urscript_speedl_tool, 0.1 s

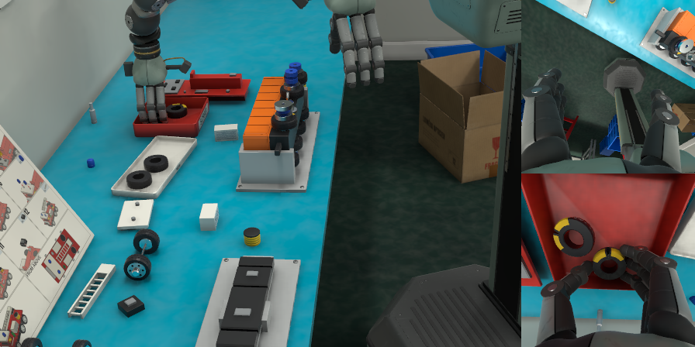R -301 779 1723, -1 100 0, 0 0 -100, 47, tips 0 -31 145, 23 25 146, 0 34 147, -23 25 146. L 112 489 1248, 0 100 0, -24 0 97, 126, tips 0 76 145, 23 -74 147, 0 -74 147, -23 -74 147. Base. Camera 808, -3 49 87, 100 7 0

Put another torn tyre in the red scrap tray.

speedl(in_tool([0.000, 0.001, 0.014, 0.00, 0.00, 0.00]), a=5) # right
rq_move(190) # right
set_thumb([0.000, 0.000, 0.000]) # right
set_index([0.000, 0.000, 0.000]) # right
set_middle([0.000, 0.000, 0.000]) # right
set_ring([0.000, 0.000, 0.000]) # right
speedl(in_tool([0.000, 0.000, 0.000, 0.00, 0.00, 0.00]), a=5) # left
rq_move(0) # left
set_thumb([0.000, 0.000, 0.000]) # left
set_index([0.000, 0.000, 0.000]) # left
set_middle([0.000, 0.000, 0.000]) # left
set_ring([0.000, 0.000, 0.000]) # left
set_base([0.000, 0.000, 0.00])
